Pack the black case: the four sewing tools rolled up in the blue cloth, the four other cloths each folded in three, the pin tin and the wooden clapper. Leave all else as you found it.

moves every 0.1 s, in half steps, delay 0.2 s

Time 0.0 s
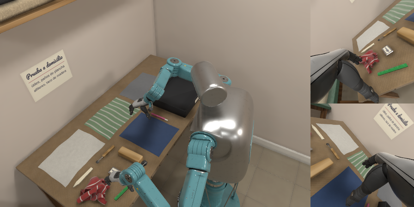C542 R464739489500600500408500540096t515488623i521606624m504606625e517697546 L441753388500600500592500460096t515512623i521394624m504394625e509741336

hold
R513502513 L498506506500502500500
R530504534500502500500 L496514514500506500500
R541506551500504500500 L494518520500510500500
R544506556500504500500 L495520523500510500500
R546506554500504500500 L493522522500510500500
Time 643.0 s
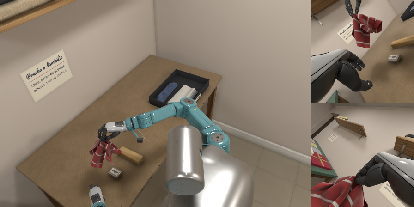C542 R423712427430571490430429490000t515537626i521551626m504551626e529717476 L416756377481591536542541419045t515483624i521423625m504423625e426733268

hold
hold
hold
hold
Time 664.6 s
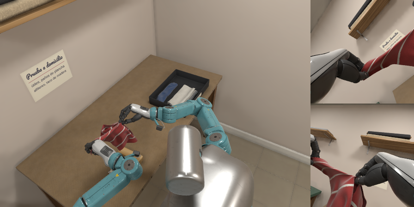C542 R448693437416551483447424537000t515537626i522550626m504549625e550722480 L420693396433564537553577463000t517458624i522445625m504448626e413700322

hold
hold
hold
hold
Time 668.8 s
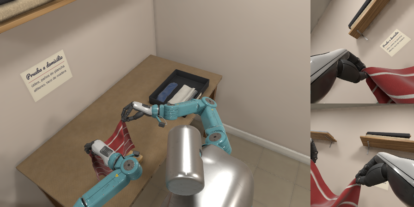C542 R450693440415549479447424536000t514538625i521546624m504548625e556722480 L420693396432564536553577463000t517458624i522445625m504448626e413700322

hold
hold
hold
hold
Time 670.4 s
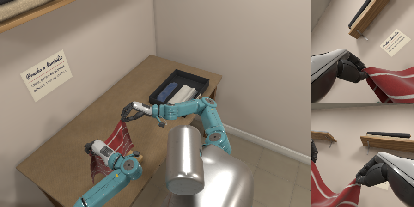C542 R450693440415549479447424536000t514539625i521548625m504548626e556722480 L420693396432564536553577463000t517458624i522445625m504448626e413700322

hold
hold
hold
hold
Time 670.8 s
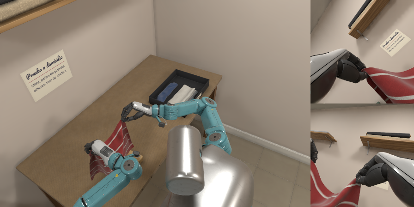C542 R450693440415549479447424536000t514539625i521548625m504548626e556722480 L420693396432564536553577463000t517458624i522445625m504448626e413700322

hold
hold
hold
hold
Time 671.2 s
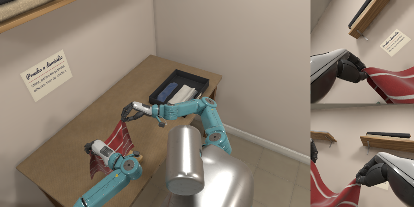C542 R450693440415549479447424536000t514539625i521548625m504548626e556722480 L420693396432564536553577463000t517458624i522445625m504448626e413700322

hold
hold
hold
hold
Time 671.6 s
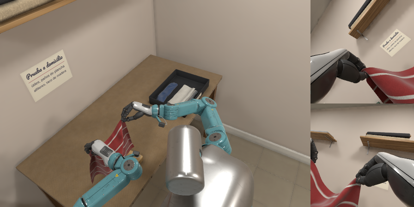C542 R450693440415549479447424536000t514539625i521548625m504548626e556722480 L420693396432564536553577463000t517458624i522445625m504448626e413700322

hold
hold
hold
hold
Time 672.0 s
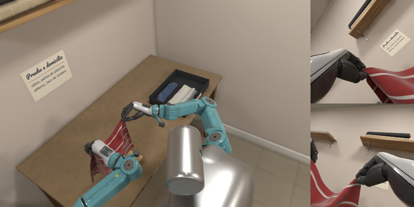C542 R450693440415549479447424536000t514539625i521548625m504548626e556722480 L420693396432564536553577463000t517458624i522445625m504448626e413700322

hold
hold
hold
hold
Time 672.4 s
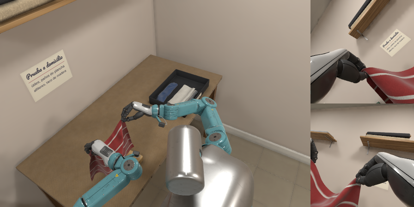C542 R450693440415549479447424536000t514539625i521548625m504548626e556722480 L420693396432564536553577463000t517458624i522445625m504448626e413700322

hold
hold
hold
hold
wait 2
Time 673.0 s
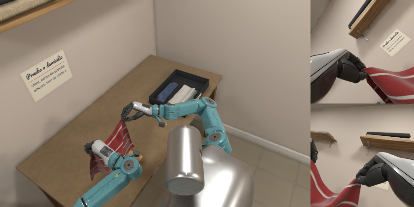C542 R450693440415549479447424536000t514539625i521548625m504548626e556722480 L420693396432564536553577463000t517458624i522445625m504448626e413700322

hold
hold
hold
hold
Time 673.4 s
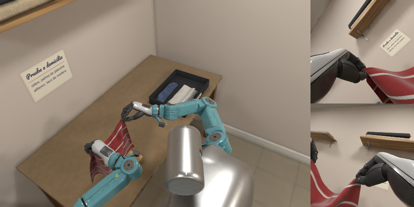C542 R450693440415549479447424536000t514539625i521548625m504548626e556722480 L420693396432564536553577463000t517458624i522445625m504448626e413700322

hold
hold
hold
hold
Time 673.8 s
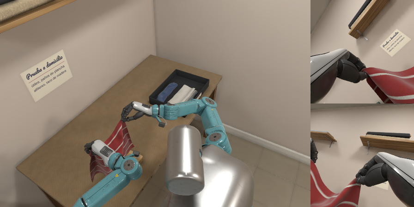C542 R450693440415549479447424536000t514539625i521548625m504548626e556722480 L420693396432564536553577463000t517458624i522445625m504448626e413700322

hold
hold
hold
hold
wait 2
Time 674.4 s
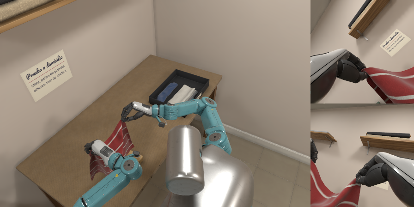C542 R450693440415549479447424536000t514539625i521548625m504548626e556722480 L420693396432564536553577463000t517458624i522445625m504448626e413700322

hold
hold
hold
hold
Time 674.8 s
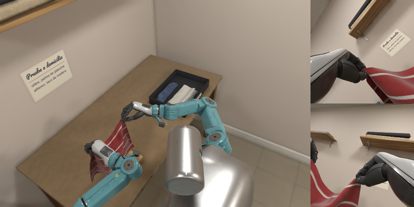C542 R450693440415549479447424536000t514539625i521548625m504548626e556722480 L420693396432564536553577463000t517458624i522445625m504448626e413700322

hold
hold
hold
hold
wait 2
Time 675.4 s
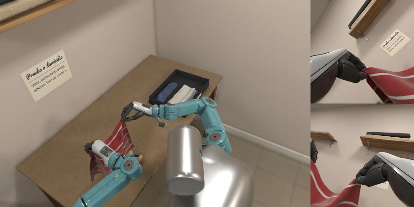C542 R450693440415549479447424536000t514539625i521548625m504548626e556722480 L420693396432564536553577463000t517458624i522445625m504448626e413700322

hold
hold
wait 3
R502504508498500499500t501509498i500496499m501498499 L493502496501502498500
R502506516t502513496i499493497m501496498 L488504492499502497500
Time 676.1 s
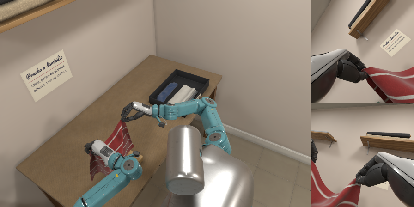C542 R450693440415549479447424536000t514539625i521548625m504548626e556722480 L420693396432564536553577463000t517458624i522445625m504448626e413700322

R501506517497500498500t502517494i498490496m501495497 L484506492499502494500
R502504516498500496500 L486506493501504496500
R503504517498500496500 L484504492501504496500
R503504517t503517494 L485504490501502496500
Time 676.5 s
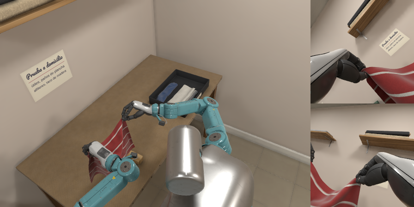C542 R450694443416550478446425538000t514540625i520546624m504549626e559722480 L417694394435566537554575462000t517458624i522445625m504448626e412701319

R502506518498500496500 L484504492499502494500
R501506517 L484506492499502494500
R502506516498500496500 L484506492501504496500
R502506516498502496500 L485506490501504496500
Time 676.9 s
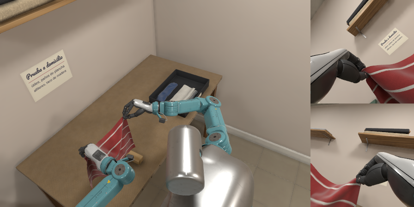C542 R451695447417552478444427539000t513540625i520547624m505549625e562720480 L414695393438568538556573461000t517458624i522445625m504448626e411703314

R501506517 L487504491501502496500
R501506517499500497500 L486504493501502496500
L491504496
hold
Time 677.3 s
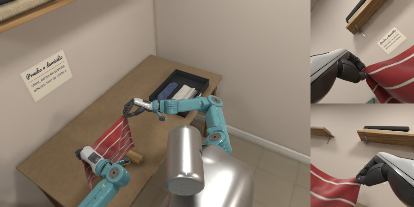C542 R451696450418553478443428540000t513540625i520547624m505549625e564720480 L411696391441570540558571460000t517458624i522445625m504448626e411705308

hold
hold
hold
hold
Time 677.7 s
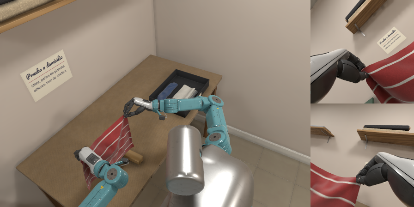C542 R451697451419554477442429540000t513540625i520547624m505549625e565719480 L410696391442570540558571460000t517458624i522445625m504448626e411706307

hold
hold
hold
hold
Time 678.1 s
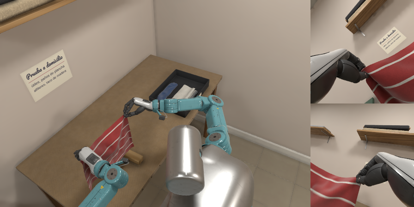C542 R451697451419554477442429540000t513540625i520547624m505549625e565719480 L410696391442570540558571460000t517458624i522445625m504448626e411706307

hold
hold
hold
hold
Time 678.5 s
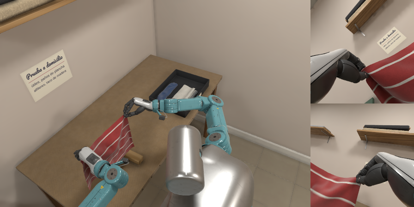C542 R451697451419554477442429540000t513540625i520547624m505549625e565719480 L410696391442570540558571460000t517458624i522445625m504448626e411706307

hold
hold
hold
hold
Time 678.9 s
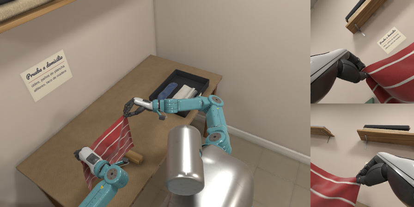C542 R451697451419554477442429540000t513540625i520547624m505549625e565719480 L410696391442570540558571460000t517458624i522445625m504448626e411706307

hold
hold
hold
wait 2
B500500498
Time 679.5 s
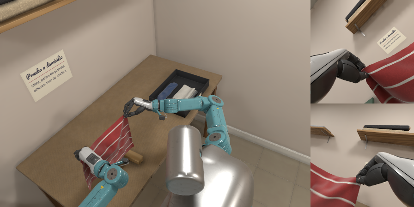C542 R451697451419554477442429540000t513540625i520547624m505549625e565719480 L410696391442570540558571460000t517458624i522445625m504448626e411706307

B500500492
B501500484
R502500501 B501501474
B502501465
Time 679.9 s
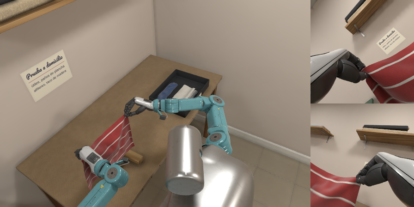C542 R453697452418554479443429541000t513540625i520547624m505549625e566719480 L411696393442570541557571459000t517458624i522445625m504448626e410706308

B502501456
B502501449
B502502442
B503502436
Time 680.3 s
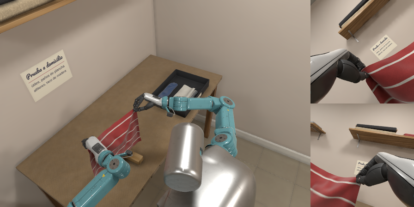C542 R465697461416554488448429547000t513540625i520547624m505549625e579719476 L416697407447571548552571453000t517458624i522445625m504448626e406706321

B503502430
B503502426
B503502423
B503502421
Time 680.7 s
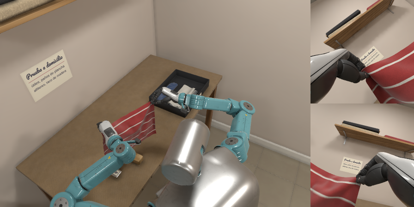C542 R488697473416554505458429557000t513540625i519547624m505549625e602719465 L429697430458571557542571443000t517458624i522445625m504448626e403706347

B504502419
B504502419
B503502420
B503502423
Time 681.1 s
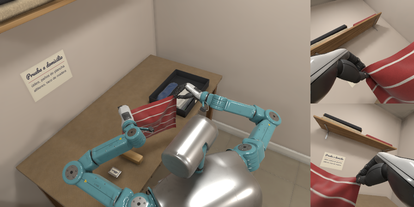C542 R519697481420554525473429565000t513540625i519547624m505549625e627719446 L452696454473571566527571435000t517458624i522445625m504448626e405706379

B503502426
B503502431
B503502436
B502502442
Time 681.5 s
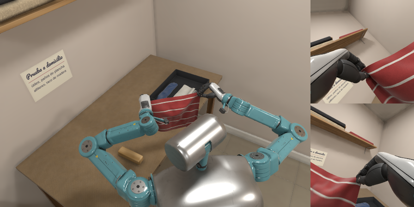C542 R549697482428554543489429569000t513540625i519547624m505549625e647719422 L477696470489571570511571430000t517458624i522445625m504448626e415706409

B502502449
B502501457
B502501465
B501501474
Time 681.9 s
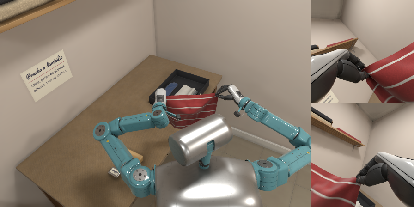C542 R571697478436554555501429570000t513540625i519547624m505549626e658719401 L498696478501570571499571430000t517458624i522445625m504448626e427706430

B500501483
B500500492
hold
hold
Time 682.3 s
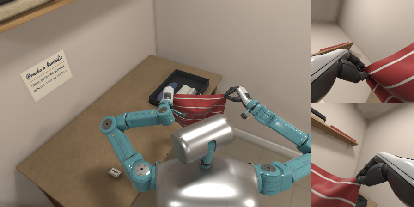C542 R580697475440554559506429570000t513540625i519547624m505549626e661719391 L507696481506570571494571430000t517458624i522445625m504448626e434706439

hold
hold
hold
hold
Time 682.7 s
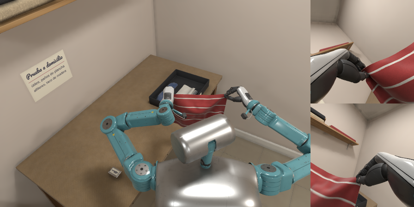C542 R580697475440554559506429570000t513540625i519547624m505549626e661719391 L507696481506570571494571430000t517458624i522445625m504448626e434706439

hold
hold
hold
R493502507500502500500 L492502516500502500500
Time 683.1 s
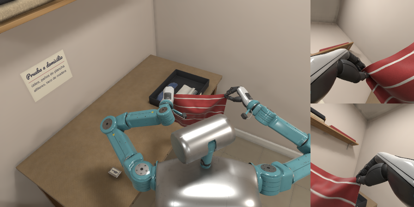C542 R580697475440554559506429570000t513540625i519547624m505549626e661719390 L507696481506570571494571430000t517458624i522445625m504448626e434706439

R483506515 L483506532500504500500
R476508522498504499500 L476508544498506499500
R473508526498504499500 L474508550497508501500
R471508526498506499500 L472508556497508501500
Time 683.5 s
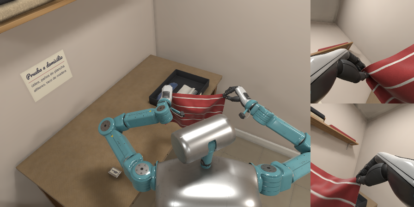C542 R577698477441554560506429570000t513540625i519547624m505549626e660720393 L505697485507571570493571430000t517458624i522445625m504448626e432707437

R470512528498506499500 L470510559500508500500
R466512530498506499500 L467512564500510500500
R466512530498506499500 L466512566498510499500e474506478
R465512532497506498500 L466512566498510499500
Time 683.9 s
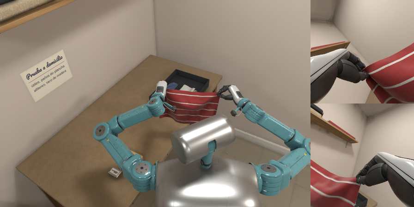C542 R571700483443555561509430571000t513540625i519547624m505549626e654724403 L499699497511572569488570429000t517458624i522445625m504448626e426711433

R465512532496506499500 L466512566499510502500
R464514529497506501500 L467514564497508501500
R464514529498506499500 L466514562498508499500
R466514526498506499500 L470514557498508499500
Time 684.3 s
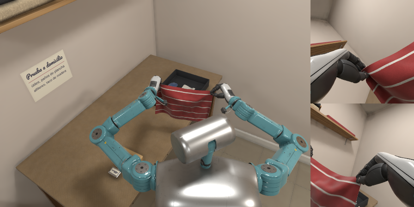C542 R564702490446557562511432572000t513540625i519547624m505549626e646727412 L492702512515573566483568429000t517458624i522445625m504448626e422712430

R467516524498506499500e464504529 L470516552497508501500
R468520522496506499500 L472518549497506501500
R467520521496506499500 L473520547499506502500
R465524520496506499500 L473526547497506501500
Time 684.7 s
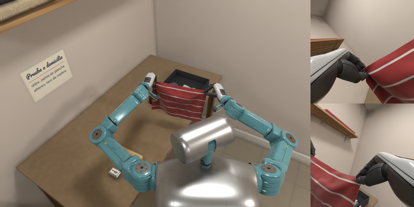C542 R557706495450559563514433573000t513540625i519547624m505549626e638729419 L486705524519575564479566428000t517458624i522445625m504448626e422713429

R462530521496506499500 L473528547496508502500
R462532521496508499500 L473532547496508502500
R463534519494508498500 L472532546494506501500
R463536519494506498500 L473536544494506501500e517492514
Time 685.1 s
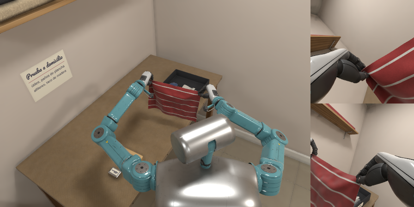C542 R549711500453561563517436575000t513540625i519547624m505549626e630731424 L481711534521577561474564428000t517458624i522445625m504448626e423713431

R466536518493506500500 L477534542496506502500
R467534517494506501500 L476532539496504502500
R468532515496506499500e466508511 L478534536494504501500
R471530514496504499500e471504512 L481530533496504502500
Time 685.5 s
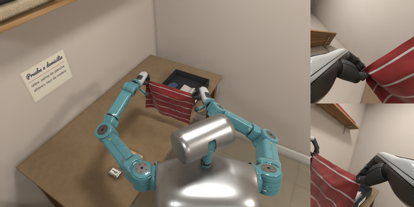C542 R542719504456564563520439577000t513540625i519547624m505549626e621734428 L475718543523579557470561427000t517458624i522445625m504448626e427712434

R475526512496504499500 L483526529495504504500
R482520509496504499500 L486522524496504502500
R484516506 L490516519
L493510510499500502500
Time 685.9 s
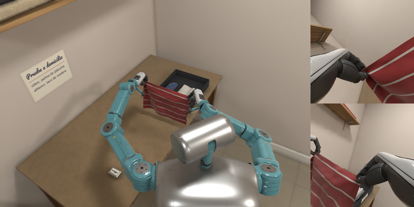C542 R536725507458567562523442578000t513540625i519547624m505549626e614736430 L472725549524582553467558426000t517458624i522445625m504448626e433714438

R497502501
hold
hold
hold
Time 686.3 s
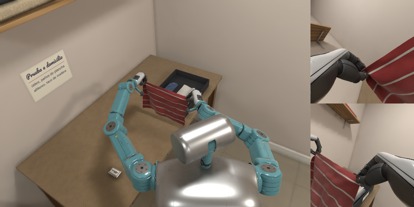C542 R535727507459567562523442578000t513540625i519547624m505549626e612736430 L470726551524582552466557425000t517458624i522445625m504448626e437714440

hold
hold
hold
hold
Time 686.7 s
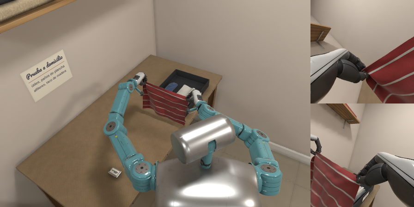C542 R535727507459567562523442578000t513540625i519547624m505549626e612736430 L470726551524582552466557425000t517458624i522445625m504448626e437714440

hold
hold
hold
hold
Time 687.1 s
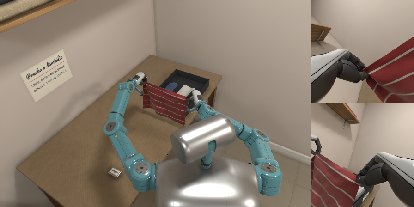C542 R535727507459567562523442578000t513540625i519547624m505549626e612736430 L470726551524582552466557425000t517458624i522445625m504448626e436714440

hold
hold
hold
hold
